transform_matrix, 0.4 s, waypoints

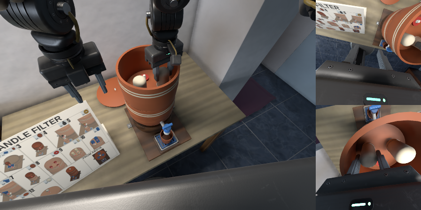R 500 -78 318, 0 0 -100, -41 91 0, 45. L 380 130 402, 0 0 -100, 36 -93 0, 54. Base. Head -7 57. Camera 119 -9 717, 54 -7 -84, -13 -99 0
right matrix: -0.911 -0.413 -0.004 0.500 -0.413 0.911 0.001 -0.078 0.003 0.003 -1.000 0.318; gripper: 0.045
left matrix: 0.932 0.363 -0.003 0.380 0.363 -0.932 -0.003 0.130 -0.004 0.002 -1.000 0.402; gripper: 0.054
base: 0.000 0.000 0.000
head: -0.131 1.000

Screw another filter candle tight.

right matrix: -0.937 -0.349 0.005 0.501 -0.349 0.937 0.000 -0.078 -0.005 -0.001 -1.000 0.318; gripper: 0.055
left matrix: 0.932 0.363 -0.003 0.380 0.363 -0.932 -0.004 0.130 -0.004 0.002 -1.000 0.402
